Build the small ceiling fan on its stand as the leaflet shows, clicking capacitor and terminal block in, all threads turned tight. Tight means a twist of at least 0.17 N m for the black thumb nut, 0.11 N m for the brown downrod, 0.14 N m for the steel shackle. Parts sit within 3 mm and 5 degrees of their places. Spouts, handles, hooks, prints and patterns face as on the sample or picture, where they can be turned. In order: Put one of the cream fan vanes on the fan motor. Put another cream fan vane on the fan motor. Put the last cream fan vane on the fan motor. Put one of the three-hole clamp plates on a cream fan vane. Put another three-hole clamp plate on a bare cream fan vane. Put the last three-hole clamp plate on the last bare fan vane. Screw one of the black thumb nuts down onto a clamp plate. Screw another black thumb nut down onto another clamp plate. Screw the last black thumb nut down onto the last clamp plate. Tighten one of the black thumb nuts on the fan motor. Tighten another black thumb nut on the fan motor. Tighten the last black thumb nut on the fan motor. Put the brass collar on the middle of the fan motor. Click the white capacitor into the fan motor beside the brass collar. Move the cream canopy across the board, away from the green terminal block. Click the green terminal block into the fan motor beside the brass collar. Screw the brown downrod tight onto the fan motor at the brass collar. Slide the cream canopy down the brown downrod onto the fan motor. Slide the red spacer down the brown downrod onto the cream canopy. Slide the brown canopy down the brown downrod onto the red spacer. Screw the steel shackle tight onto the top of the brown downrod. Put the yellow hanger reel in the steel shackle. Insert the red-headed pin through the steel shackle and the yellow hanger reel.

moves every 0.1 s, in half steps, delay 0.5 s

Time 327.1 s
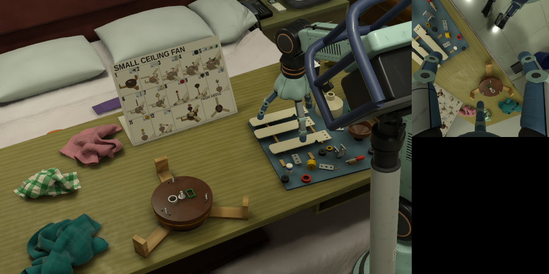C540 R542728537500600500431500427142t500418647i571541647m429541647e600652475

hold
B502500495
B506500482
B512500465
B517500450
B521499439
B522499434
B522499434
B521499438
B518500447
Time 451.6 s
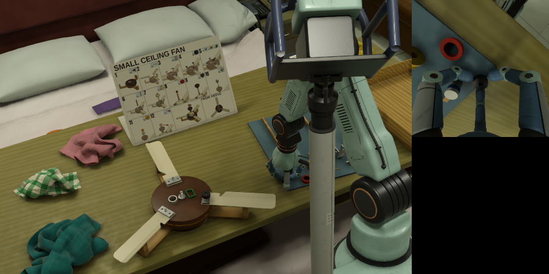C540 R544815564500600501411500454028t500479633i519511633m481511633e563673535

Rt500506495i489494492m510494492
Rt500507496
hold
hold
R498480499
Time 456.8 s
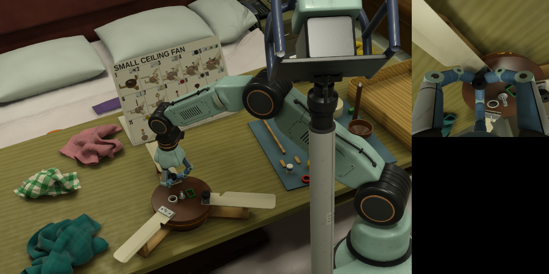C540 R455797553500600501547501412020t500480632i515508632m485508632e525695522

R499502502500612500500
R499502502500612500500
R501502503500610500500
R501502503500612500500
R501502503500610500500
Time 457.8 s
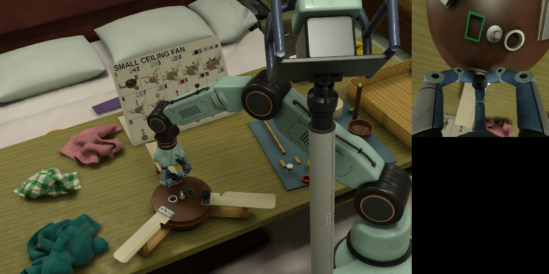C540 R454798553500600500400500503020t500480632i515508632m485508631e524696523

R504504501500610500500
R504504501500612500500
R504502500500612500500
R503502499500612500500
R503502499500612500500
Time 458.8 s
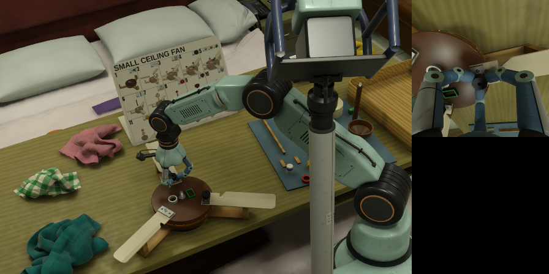C540 R455798553500600500552501585020t500480632i516507632m485508631e525695523

R501502498500566500500
R502502501500524500500
hold
hold
R502504501501496498500t500504498i494497496m505497497
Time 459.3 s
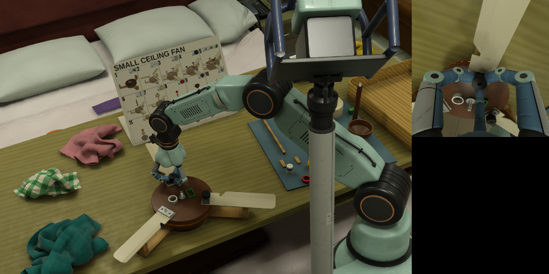C540 R455798553499600500600501498020t500480632i516507631m485507631e525695522

R502502501501494498500t500501499i498499499m502499499
R502502501500492500500t500499500i501500500m499501500
R500502500500484500500t500497500i503501500m498502500
R499498502498448499500t500495500i504502500m496503500
R497496503498408499500t500496500
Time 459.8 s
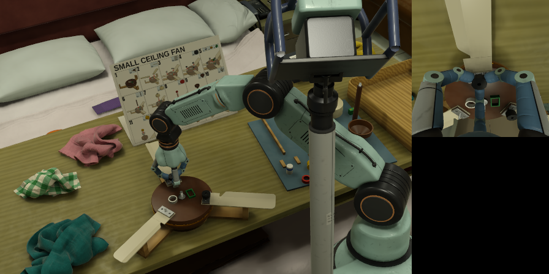C540 R455798553499600500598501479020t500480632i515508631m485507631e525695522

R497494503500390500500t500499500
R498496499500388500500i503502501m498502501
R500498500500390500500t500501501i502502501m498502501
R500500500499388502500t500500501i502502501
R500500500497388501500
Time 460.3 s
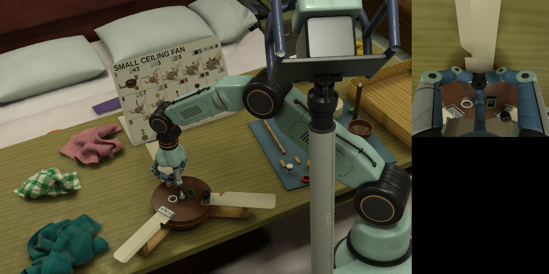C540 R455798553500600500600500507028t500475632i518509631m482509631e525695523

R500500500498388499500
R500502500500388500500m500501500
R500500500500388500500i500501500
R500500500500386500500
R500500500500388500500
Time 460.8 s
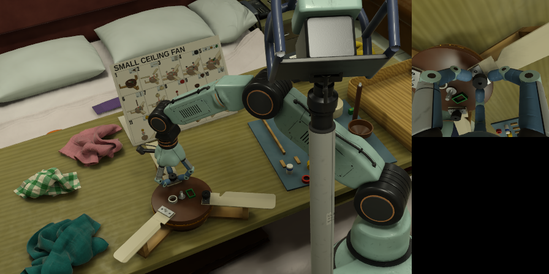C540 R455797553500600500544500590033t500475633i521511632m479512632e525695522

R500500500500388500500
R500500500498390499500
R500500500498390499500
R499500502500390500500
R500500500500388500500
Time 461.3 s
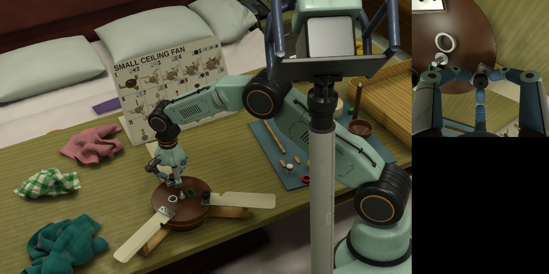C540 R455797553500600500443500582034t500475633i521512633m479512632e525695522

R500500500500388500500
R500500500500388500500
R500500500500390500500
R500500500498390499500
R500500500498386499500
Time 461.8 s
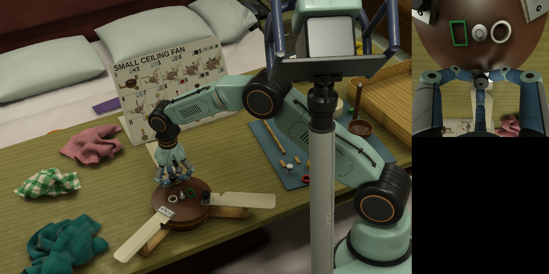C540 R455797553500600500400500493034t500475633i521513633m479512632e525695522

R500500500500386500500
R500500500500388500500
R500500500500388500500
R500500500500388500500
R500500500500388500500
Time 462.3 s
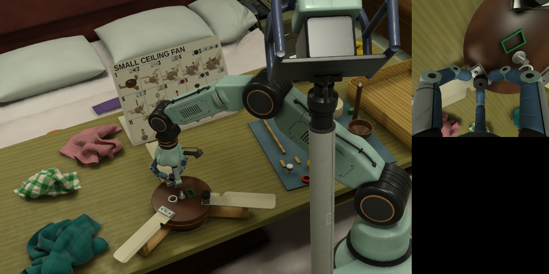C540 R455797553500600500456500410034t500475633i521513633m479512632e525695522

R500500500500398500500
R500500500500436500500
R500500500500476500500
hold
hold
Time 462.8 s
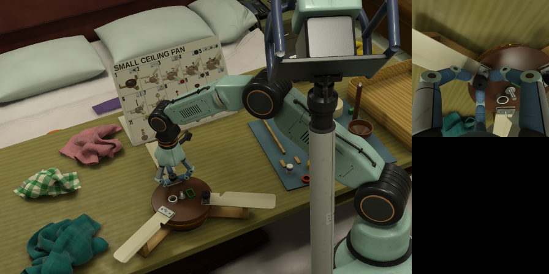C540 R455797553500600500557500417034t500475633i521513633m479512632e525695522

R500500500500504500500t500505500i496497500m504497500
R500500500500506500500
R500500500500506500500t500505500i496497500
R500500500500514500500t500504500i496498500m504498500
R500500500500552500500i496498500m504498500
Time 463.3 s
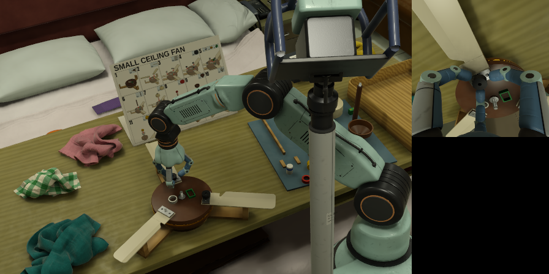C540 R455797553500600500584500446034t500475633i521513633m479512632e525695522

R500500500500590500500t500498500i495498500m501500500
R500500500500608500500t500500498i498499498m502498498
R500502500500610500500t500503497i495497496m505496496
R498502499500610500500t500507497i492495494m509494494
R499500502502610501500t500506497i491496494m509494494
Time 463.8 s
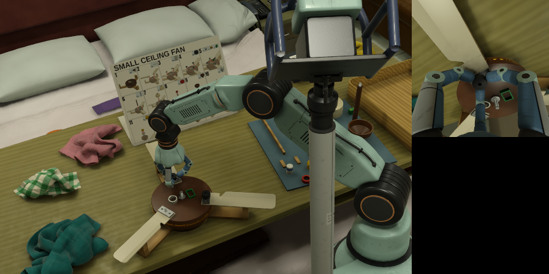C540 R455797553500600500577500436023t500481633i517509633m483510633e525695522

R499500502502614501500
R499500502500614500500
R499498502500612500500
R499498502500612500500
R499500502500610500500
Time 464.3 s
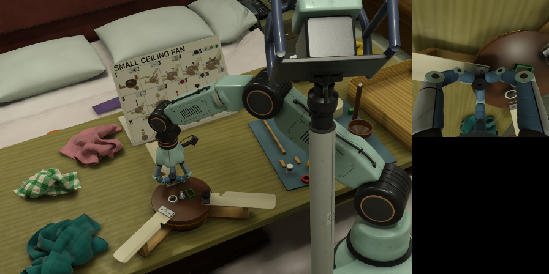C540 R455797553500600500488500401021t500482631i516508632m484510632e525695522

R501500503500612500500
R501500503500612500500
R501500503500612500500
R501498503500612500500
R501500503500612500500
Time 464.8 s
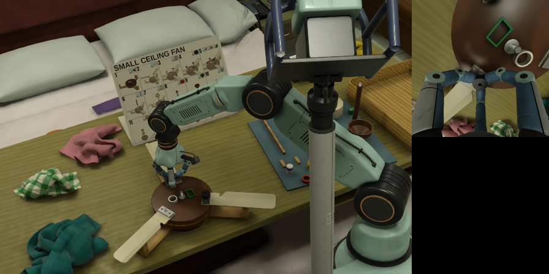C540 R455797553500600500407500462020t500482631i516508632m484510632e525695522

R501500503500612500500
R504500501500612500500
R504500501500612500500
R504500501500610500500
R502500501501612498500
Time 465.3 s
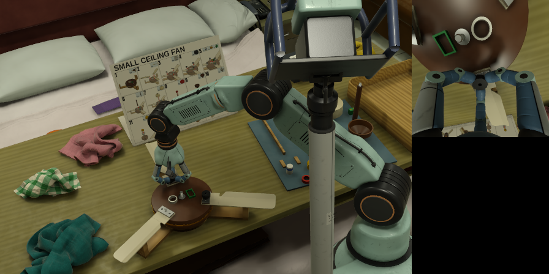C540 R454797553500600500421500562020t500482631i516508632m484510632e524696522

R502500501501612498500
R503500499502612501500
R503500499502612501500
R503500499500610500500
R503500499500612500500
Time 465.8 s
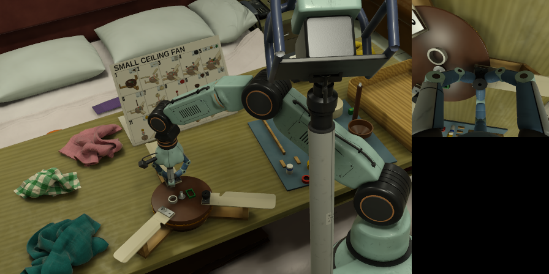C540 R454797553500600500514500599020t500482631i516508632m485510632e524696523

R501500498500612500500i491498495m508495495
R501500498500606500500
R500500500500564500500
R500500500500524500500
hold
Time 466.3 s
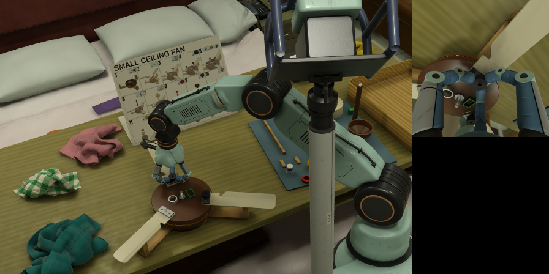C540 R455797553500600500593500538020t500481631i516508632m484509632e525695523

hold
R500500500501496498500t500504498i493498497m506496497
R500500500501494498500t500501499i498499499m502499499
R501500498500494500500t500499500i501500500m499501500
R501500498500486500500t500497500i503501500m498502500
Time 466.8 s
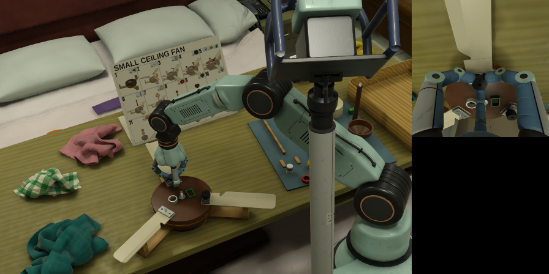C540 R455797553500600499597500477020t500482631i515508632m484510632e525695523

R500500500500448500500t500495500i504503499m496502499
R500500500500410500500m497502500
R500500500499392502500i502502500
R500500500499390502500i502501501m498501501
R500500500500388500500t500499501i502501501
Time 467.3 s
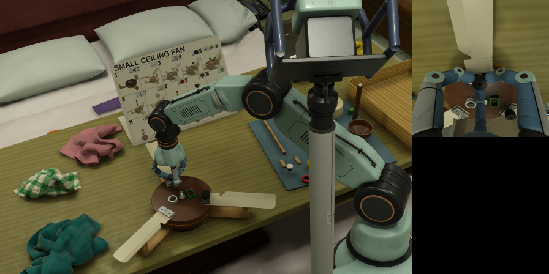C540 R455797553500600500598500482023t500480632i517509632m483510632e525695523

R500498500500388500500
R500500500500388500500m499500500
R500500500500388500500
R500500500498386499500
R500500500498390499500
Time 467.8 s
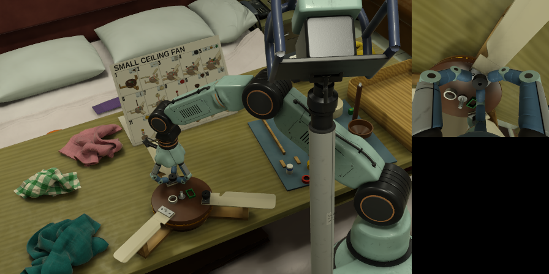C540 R455797553500600500577500563032t500476631i520511632m480512632e525695522

R499500502500388500500
R500500500500388500500
R500500500500388500500
R500500500500390500500
R500500500498390499500
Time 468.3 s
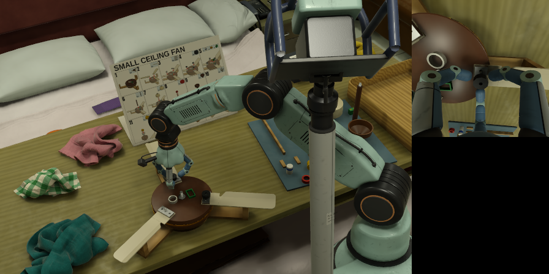C540 R455797553500600500483500599034t500475632i521512632m479512633e525695522

R500500500498388499500
R500500500500388500500
R500500500500388500500
R500500500500388500500
R500500500500388500500
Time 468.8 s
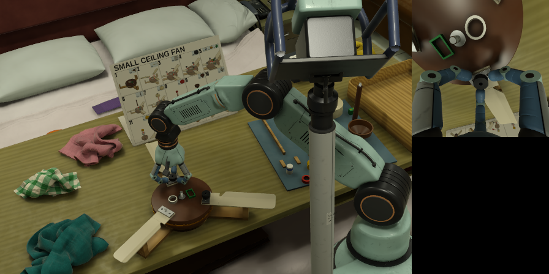C540 R455797553500600500406500535034t500475632i521512632m479512633e525695522

R500500500500388500500
R500500500500388500500
R500500500500390500500
R500500500500388500500
R500500500498388499500
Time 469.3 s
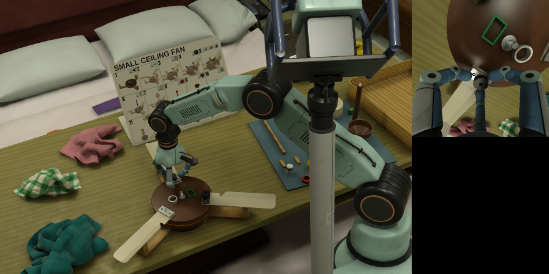C540 R455797553500600500423500436034t500475632i521512632m479512633e525695522

R500500500498388499500
R500500500500388500500
R500500500500396500500
R500500500500434500500
R500500500500476500500
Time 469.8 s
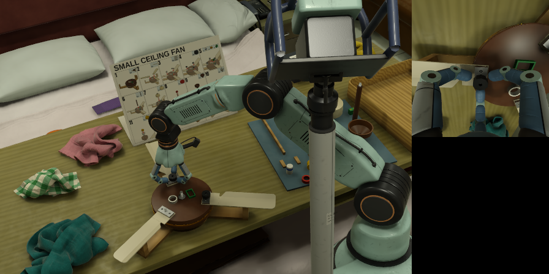C540 R455797553500600500517500402034t500475632i521512632m479512633e525695522

hold
hold
R500500500500504500500t500505500i496498500m504498500
R500500500500506500500
R500500500500508500500t500505500i496498500m504498500
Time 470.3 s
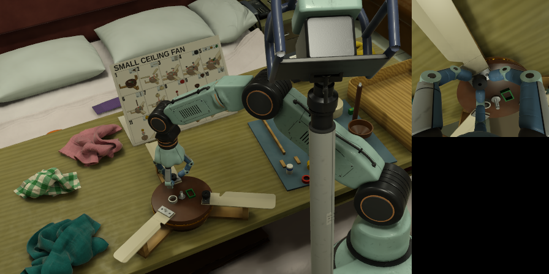C540 R455797553500600500583500445034t500475632i521512632m479512633e525695522

R500500500500514500500t500503500i496498500m504497500
R500500500500550500500t500498500i496498500m504497500
R500500500500590500500i496498500m500500499
R500500500502608501500t500501499i499500499m502499498
R500502500502610501500t500504498i496498497m505497496
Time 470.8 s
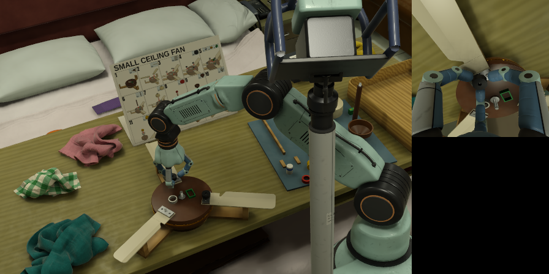C540 R455797553500600500582500443027t500479632i519511632m481511633e525695522

R500500500500614500500t500507497i493496495m509494495
R499500502500612500500t500506497i492496495m510494494
R499500502500612500500
R499500502500612500500i492497495
R499500502500612500500i491497495m508493495
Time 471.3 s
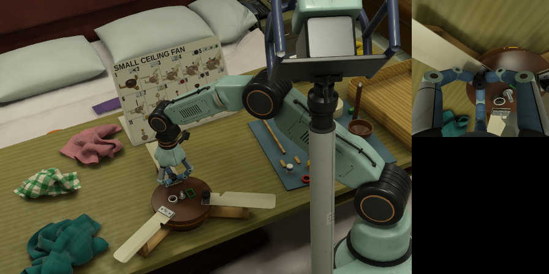C540 R455797553500600500528500404024t500479632i516509632m483511633e525695522

R500498500500610500500
R499498502500610500500
R501500503500612500500
R501500503500612500500
R501500503500612500500
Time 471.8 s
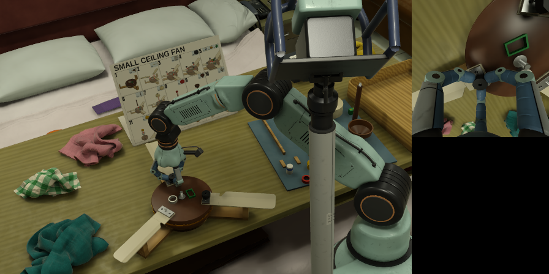C540 R455798553500600500430500428020t500481631i516508632m485511632e525695522

R501500503500612500500
R502500501500614500500
R502500501500612500500
R502500501500612500500
R502500501500612500500
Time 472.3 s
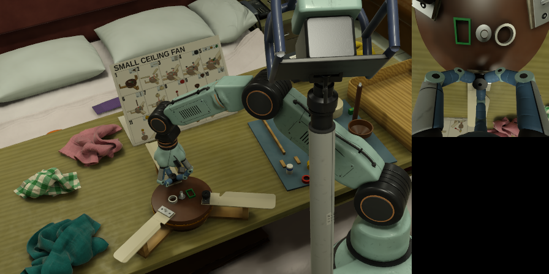C540 R454798553500600500403500524020t500481632i516508632m485510632e525695522

R502500501500612500500
R502500501500612500500i491498495
R502500501500610500500
R503500499500612500500
R503500499500612500500
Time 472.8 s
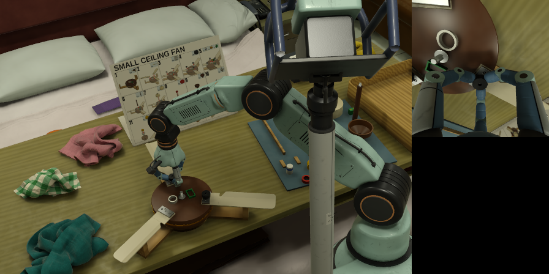C540 R454798553500600500473500596020t500481632i516507632m485510632e524696522

R503500499501610498500
R501500498501612498500
R501500498502614501500
R500500500502604501500
R500500500500564500500i491499496m508494494
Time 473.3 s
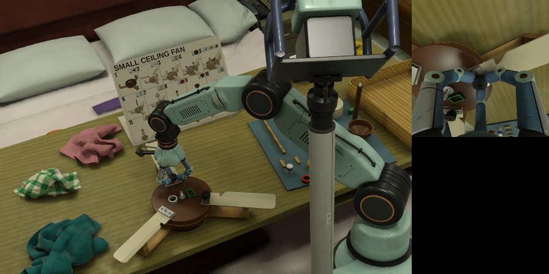C540 R454798553500600500570501571020t500481632i515507631m485510632e525696523

R500500500500524500500
Rt500504498i493500497m507495495
Rt500503499i494500498m506496496
R500500500500498500500t500502499i496500498m505497497
R500500500500496500500t500501499i498500499m502499499
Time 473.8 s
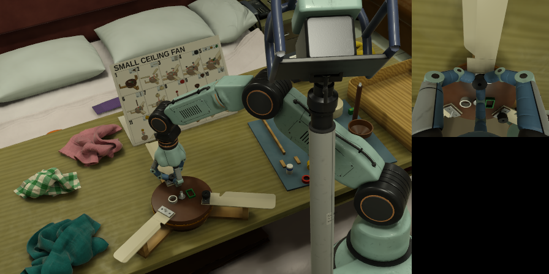C540 R455798553500600500598500481020t500481631i515508631m485510632e525696523

R500500500500494500500t500499500i501500500m499500500
R500500500500492500500t500497500i503501500m498501500
R501500498500486500500t500495500i504502500m496502500
R501500498500450500500
R500500500500412500500t500498500i503502500m497502500
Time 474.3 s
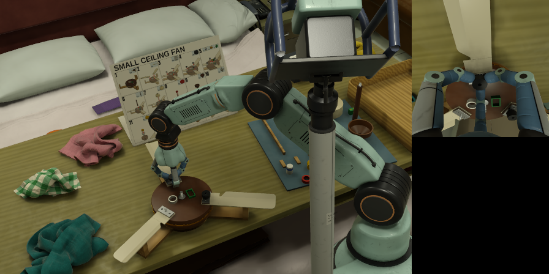C540 R455798553500600500597500477021t500481632i515508632m484510632e525695523

R499500502500396500500i503502500
R500500500500392500500t500500501
R500500500500388500500m499500500
R500500500498390499500i501501501
R500500500498390499500
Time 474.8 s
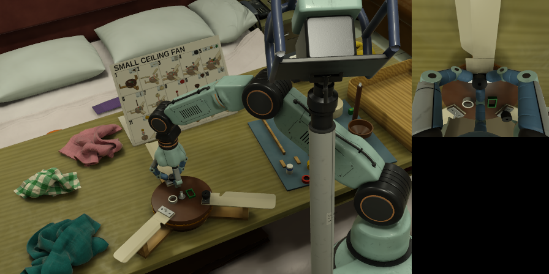C540 R455798553500600500600500506030t500476632i519510632m480512633e525695522

R500500500500390500500
R500500500500388500500
R500500500498390499500
R500500500498390499500
R500500500500392500500
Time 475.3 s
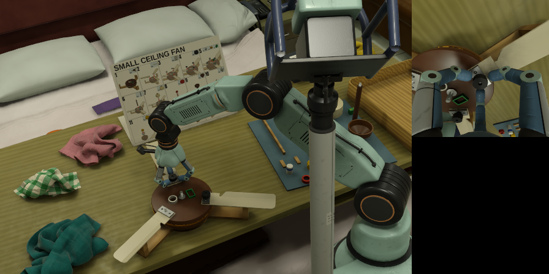C540 R455798553500600500548500588034t500475633i522512632m478512633e524696522

R500500500499392502500
R500500500498390499500
R499500502500390500500
R498500499500390500500
R500500500500390500500
